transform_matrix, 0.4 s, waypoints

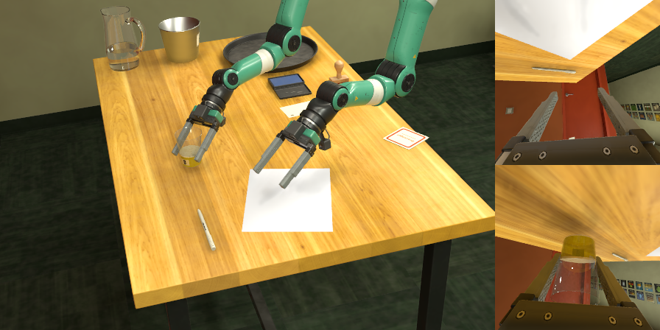R 550 -126 57, 80 24 -55, -28 96 0, 65. L 535 200 129, 84 0 -54, 0 100 0, 80. Base. Camera 1411 1219 994, -53 -67 -53, -76 65 -6
right matrix: -0.530 -0.281 0.800 0.550 -0.152 0.960 0.236 -0.126 -0.834 0.003 -0.551 0.057; gripper: 0.065
left matrix: -0.540 0.000 0.841 0.535 0.000 1.000 0.000 0.200 -0.841 0.000 -0.540 0.129; gripper: 0.080
base: 0.000 0.000 0.000

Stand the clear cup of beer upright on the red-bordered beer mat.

right matrix: -0.445 -0.581 0.682 0.409 -0.318 0.814 0.486 -0.040 -0.838 0.000 -0.546 0.077; gripper: 0.063
left matrix: -0.540 0.000 0.842 0.535 0.000 1.000 0.000 0.200 -0.842 0.000 -0.540 0.129
